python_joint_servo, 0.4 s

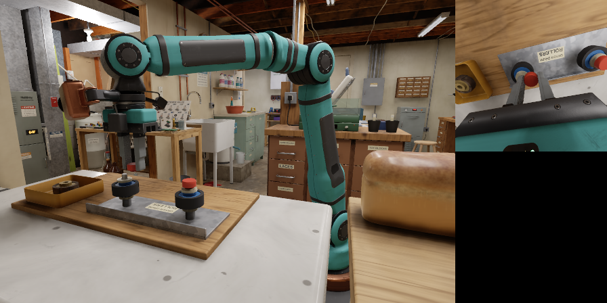R joints 56 10 87 1 83 -35, 452 -581 69, 1 1 -100, 36 93 1, 27. Camera 1001 -348 206, -98 -4 -19, -4 100 -1
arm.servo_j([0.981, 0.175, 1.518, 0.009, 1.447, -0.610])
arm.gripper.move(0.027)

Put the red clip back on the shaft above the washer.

arm.servo_j([1.000, 0.208, 1.476, 0.005, 1.455, -0.628])
arm.gripper.move(0.017)
